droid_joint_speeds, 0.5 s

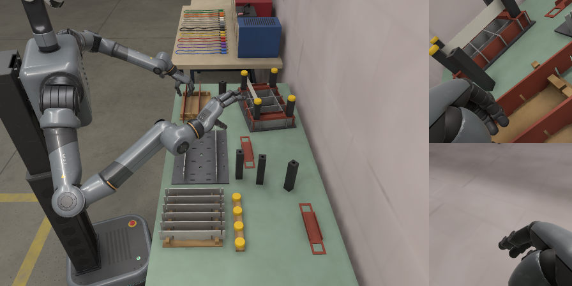R joints -12 42 11 130 53 -13 -6, 572 -319 427, 86 27 -44, 40 17 90, 96, tips 17 -13 122, 29 106 123, 6 107 125, -18 107 121. L joints 19 70 -43 94 61 -32 11, 578 381 85, 1 0 -100, -95 32 -1, 30, tips 17 -24 124, 26 -70 125, 6 -70 125, -15 -70 121. Torso joints 785. Base. Camera 239 -1153 1044, 24 73 -64, 95 -32 -1

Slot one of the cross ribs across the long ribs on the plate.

[0.15, 0.13, -0.04, -0.09, 0.53, -1.12, -0.59, 0.00, 0.000, 0.000, 0.000, 0.000, 0.000, 0.000, 0.000, 0.000, 0.000, 0.000, 0.000, 0.000, -0.01, 0.01, 0.00, 0.01, -0.01, 0.01, 0.01, 0.69, 0.000, 0.000, 0.000, 0.000, 0.000, 0.000, 0.000, 0.000, 0.000, 0.000, 0.000, 0.000, 0.002, 0.000, 0.000, 0.000]
